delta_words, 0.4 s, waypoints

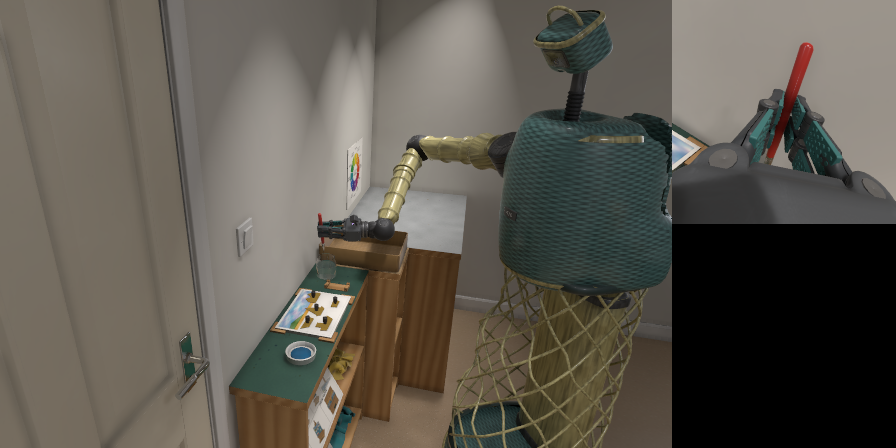R -45 719 1670, -99 5 10, 8 -28 95, 13. Camera 944, 0 38 92, 100 -1 0

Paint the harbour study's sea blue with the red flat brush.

R right 15 up 5 away 37 tipnear 14 cw 9 tipleft 5 close 13
